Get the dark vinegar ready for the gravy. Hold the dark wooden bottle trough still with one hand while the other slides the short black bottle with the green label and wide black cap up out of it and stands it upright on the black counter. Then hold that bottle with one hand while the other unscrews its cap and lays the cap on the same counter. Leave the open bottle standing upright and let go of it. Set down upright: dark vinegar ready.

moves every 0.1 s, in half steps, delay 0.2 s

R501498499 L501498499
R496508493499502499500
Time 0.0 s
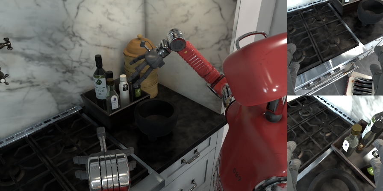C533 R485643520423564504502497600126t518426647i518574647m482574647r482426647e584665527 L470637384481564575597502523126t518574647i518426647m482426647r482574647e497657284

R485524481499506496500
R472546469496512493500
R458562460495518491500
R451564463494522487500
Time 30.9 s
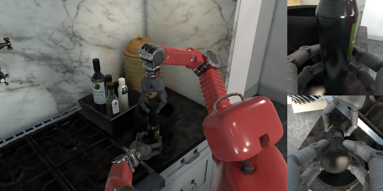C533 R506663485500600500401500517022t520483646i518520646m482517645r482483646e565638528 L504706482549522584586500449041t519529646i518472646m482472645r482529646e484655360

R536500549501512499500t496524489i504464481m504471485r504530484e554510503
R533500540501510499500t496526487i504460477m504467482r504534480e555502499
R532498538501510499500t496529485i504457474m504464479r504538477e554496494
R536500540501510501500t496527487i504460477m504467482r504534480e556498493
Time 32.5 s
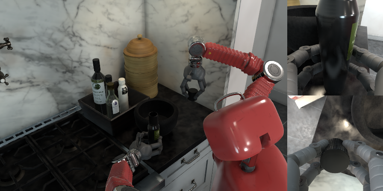C533 R554675523500600500409500542022t520483646i518520646m482517645r482484646e627644510 L504706482549522584586500449041t519529646i518472646m482472645r482529646e484655360

R521604511501510499500i505456472m505462477r505539475
R508606503501508499500i505456472m505462477r505539475
R503606500500508500500i505456472m505462477r505539475
R500594500500508500500i505456472m505462477r505539475
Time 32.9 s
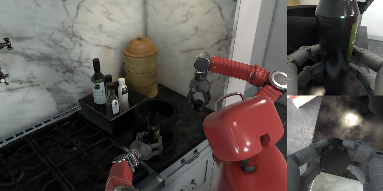C533 R560696527500600500413500549022t520482646i518520646m482517645r482484646e636655505 L504706482549522584586500449041t519529646i518472646m482472645r482529646e484655360

R501582499500508500500i505456472m505462477r505539475
R501562499i505456472m505462477r505539475
R501544499501504501500i505456472m505462477r505539475
R500524500t496530484i505458474m505464479r505538477
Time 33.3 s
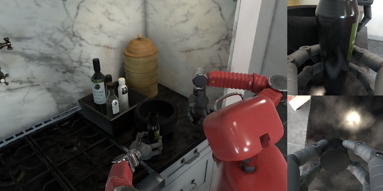C533 R560713527501600500415501553022t520482646i518520646m482517645r482484646e639659504 L504706482549522584586500449041t519529646i518472646m482472645r482529646e484655360

R500512500t496524489i506465482m506471486r506530484
Rt496522490i506467483m506474487r506528486
Ri506466483m506473487r506528486
Rt496523489i506466482m506473487r506529485
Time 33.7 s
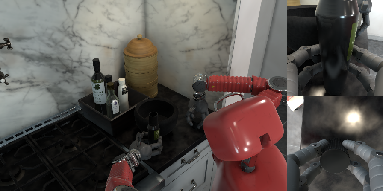C533 R560720527500600500416500555022t520482646i518520646m482517645r482483646e639660504 L504706482549522584586500449041t519529646i518472646m482472645r482529646e484655360

Ri506466482m506474487r506528485
Rt497520491i505470486m505477489r505525488
Rt499508497i503487495m503490496r503511496
Rt500499500i500500501m500500501r500500501
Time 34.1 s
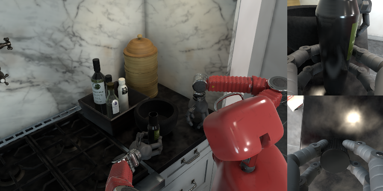C533 R560720527500600500416500555022t520482646i518520646m482517645r482483646e639660504 L504706482549522584586500449041t519529646i518472646m482472645r482529646e484655360

Ri500501500m500501500r500499500
Rt499499500
Rt499499500i500500499m500500499r500499499
Rt499498500i500501500m500501500r500498500
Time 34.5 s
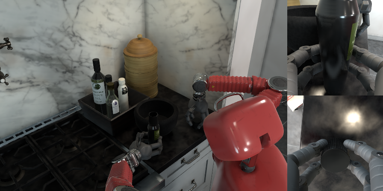C533 R560720527500600500416500555026t521480646i518522647m482519646r482482646e639660504 L504706482549522584586500449041t519529646i518472646m482472645r482529646e484655360

Rt499493500i500505500m500506500r500493500
Rt498490500i500510500m500511501r500488501
Rt498490500i500508500r500487501 Lt500467485i500543480m500542481r500455476
Rt498492499i500503500m500506500r500489500
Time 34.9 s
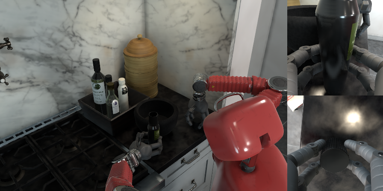C533 R560720527500600500416500555033t520476647i518525647m482522646r482478646e639660504 L504706482549522584586500449041t519529646i518472646m482472645r482529646e484655360

Rt499498500i500499500m500502500r500497500
Rt500499500i500501500m500503500r500499500 Lt500472489i500538484m500538485r500461482
R501482499t500497500i500505500m500506500r500497500e500504500 Lt500488497i500518496m500517496r500482495
R501460499t500493500i500509500m500509500r500493500e500502500 Lt500501500i500501500m500501500r500500501
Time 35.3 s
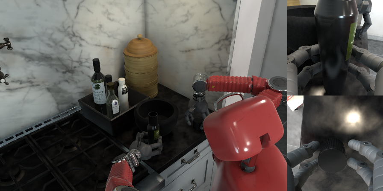C533 R560720527500600500416500555047t518467646i518530647m482529646r482467646e639660504 L504706482549522584586500449041t519528646i518471646m482471646r482528646e484655360

R501434499501500499500t500491500i500511500m500511500r500490500 Lt500501500i500500499m500500499r500501500
R501418499504500499500t500492500i500509500m500509500 Lt500501500i500500499m500500499r500501500
R500410494514500501500
R501414489524500500500 Lt500502500i500499500m500499500r500501500
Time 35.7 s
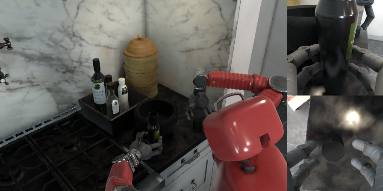C533 R560713527500600501416500555059t518462646i518537647m482537646r482462647e639660504 L504706482549522584586500449045t519531646i518469647m482469647r482531647e484655360

R502414485533500500500 Lt500506500i500494500m500494500r500506500
R499416484533500500500r500499500 Lt500511500i500489500m500489500r500511500
R501424486530500500500 L489494485t500512500i500487500m500487500r500513500
R501436489525500501500 L478490466t500511500i500488500m500488500r500512500
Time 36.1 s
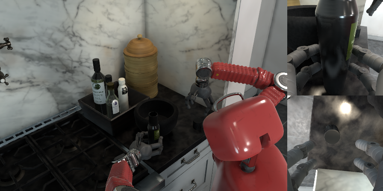C533 R560693525500598519416489554070t518457646i518542647m482542646r482458647e639654502 L504706482549522584586500449052t519535646i518466646m482466646r482534646e484655360

R500450492520500501500 L460486444t500509500i500490500m500490500r500510500
R500462494514500501500 L450484429
R502478496507500499500 L442482421
L443482419
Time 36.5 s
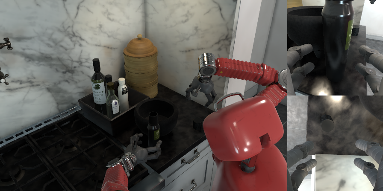C533 R560681524499593536416480551070t518457646i518542647m482542646r482457647e639649499 L498704474549522584586500450079t519548646i518453646m482453646r482548647e483653354

L447482426
L457484437
L468488453
L476490465
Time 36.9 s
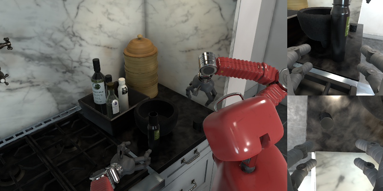C533 R560679523500593537416479551070t518457646i518542647m482542646r482457647e639648499 L487701458549522584586500450083t519550646i518451646m482451646r482550646e480648341

L485494481
L493496493
hold
hold
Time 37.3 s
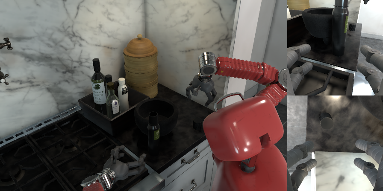C533 R560679523500593537416480551070t518457646i518542647m482542646r482457647e639648499 L482699451549522584586500449083t519550646i518451646m482450646r482550646e480647335

hold
hold
hold
hold
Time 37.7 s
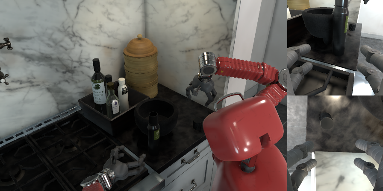C533 R560679523500593537416480551070t518457646i518542647m482542646r482457647e639648499 L482699451549522584586500449083t519550646i518451646m482450646r482550646e480647335

hold
hold
hold
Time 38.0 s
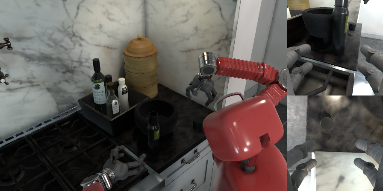C533 R560679523500593537416480551070t518457646i518542647m482542646r482457647e639648499 L482699451549522584586500449083t519550646i518451646m482450646r482550646e480647335

hold
hold
hold
hold
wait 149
done
